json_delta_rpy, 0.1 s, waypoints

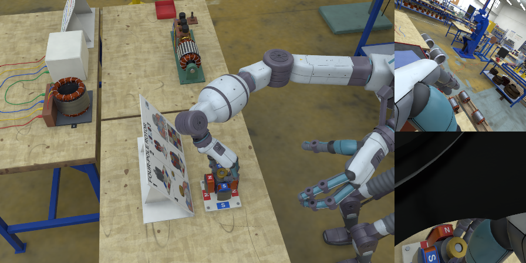R 798 30 158, -1 -1 -100, -79 62 0, 35, tips 21 26 153, 34 83 155, 9 82 154. L 668 324 576, 81 -27 -52, -30 -95 3, 119, tips 21 14 152, 30 -130 154, 6 -130 154. Base. Camera 963 770 1267, -6 -65 -76, -100 10 0

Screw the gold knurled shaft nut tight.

{"right": {"position": {"x": -0.7, "y": -0.5, "z": -0.4}, "rotation": {"roll": -0.3, "pitch": -0.6, "yaw": -27.0}, "grip": 0.14, "thumb": {"thumb_x": 1.6, "thumb_y": 18.4, "thumb_z": -3.4}, "index": {"index_x": -1.1, "index_y": -2.6, "index_z": -1.4}, "middle": {"middle_x": -0.3, "middle_y": -2.6, "middle_z": -2.4}}, "left": {"position": {"x": -0.4, "y": -0.1, "z": 0.9}, "thumb": {"thumb_x": -0.1, "thumb_y": 0.0, "thumb_z": 0.0}}, "base": {"forward": 0.7, "left": 0.0, "turn_left": 0.0}}
